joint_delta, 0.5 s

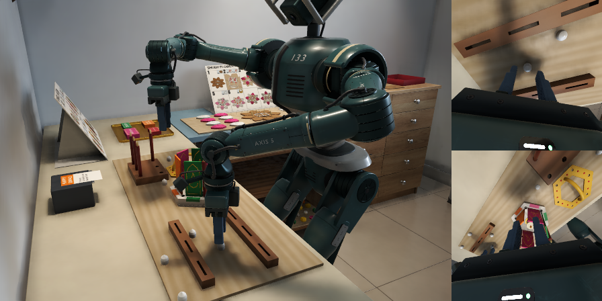R joints 103 20 -95 83 -78 91 -82, 498 -60 1008, 0 0 -100, -58 -82 0, 25. L joints 87 53 -104 95 87 -74 12, 475 284 833, -1 0 -100, -51 -86 0, 38. Torso joints 368. Base. Camera 754 944 1294, -39 -86 -34, -91 41 -1

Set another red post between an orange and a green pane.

R481578491398475512365500
